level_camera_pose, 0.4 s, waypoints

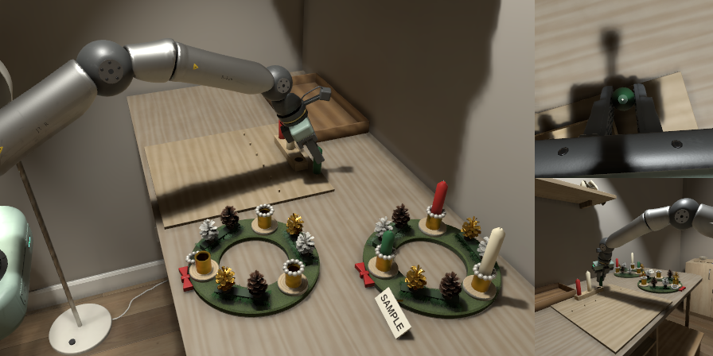R 116 623 988, 47 88 6, 12 0 -99, 20. Camera 1572, -1 57 82, 100 1 0
R529656497547588506512500401020

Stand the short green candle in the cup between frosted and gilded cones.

R528652496547588506512500401015
